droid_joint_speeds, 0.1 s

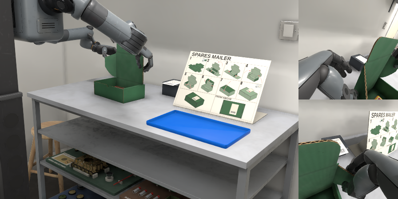R joints 40 41 -55 103 26 -88 118, 612 -125 979, 11 32 -94, 61 -77 -19, 11, tips 17 36 122, 25 62 124, 6 64 124, -14 65 121. L joints 38 25 -7 55 91 -71 -17, 666 145 978, -28 -76 -59, -90 42 -11, 41, tips 17 -18 124, 26 -75 125, 6 -75 124, -15 -76 121. Torso joints 774. Base. Camera -716 -1286 1307, 74 62 -28, 65 -76 2

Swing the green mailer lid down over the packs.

[-0.08, -0.19, 0.10, -0.03, -0.05, -0.22, 0.47, 1.00, -0.004, -0.022, 0.006, 0.000, 0.000, 0.000, 0.000, 0.000, 0.000, 0.000, 0.000, 0.000, 0.04, -0.04, -0.04, -0.04, 0.00, -0.07, -0.06, 0.56, 0.000, 0.000, 0.000, 0.000, 0.000, 0.000, 0.000, 0.000, 0.000, 0.000, 0.000, 0.000, 0.000, 0.000, 0.000, 0.00]
